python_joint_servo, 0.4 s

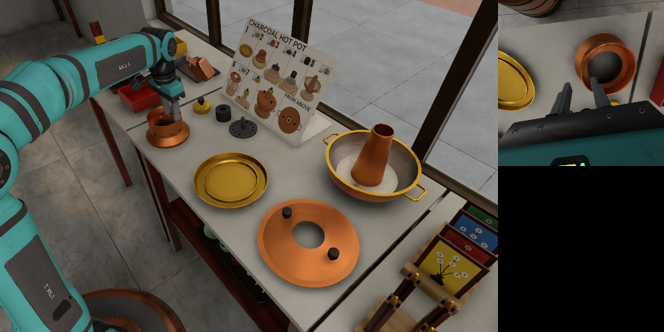R joints -25 3 101 0 76 25, 621 265 921, 0 0 -100, 0 100 0, 36. Camera 176 -476 1545, 51 47 -72, 68 -74 -1
arm.servo_j([-0.441, 0.048, 1.760, 0.001, 1.331, 0.440])
arm.gripper.move(0.036)

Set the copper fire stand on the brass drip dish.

arm.servo_j([-0.442, 0.065, 1.814, 0.001, 1.261, 0.440])
